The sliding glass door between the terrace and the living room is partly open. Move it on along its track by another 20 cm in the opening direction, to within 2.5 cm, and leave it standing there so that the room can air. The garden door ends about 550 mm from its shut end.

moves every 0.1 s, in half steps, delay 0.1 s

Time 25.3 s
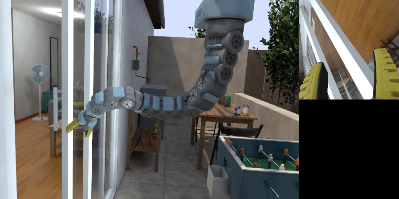C508 R419592545446575539419466452091e506552542

R582502485
R564502491498500497500e540500526
R540500495498500497500e522492519
hold
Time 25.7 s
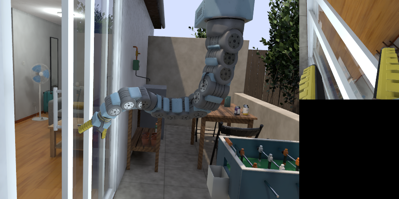C508 R434592543447576538418467452092e515553548

R503500501
hold
hold
hold
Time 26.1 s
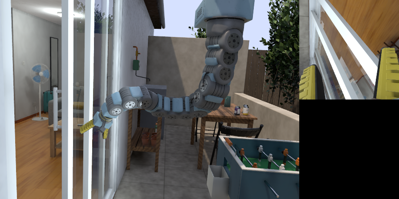C508 R434592543448577538418468453092e515553548

hold
hold
hold
hold
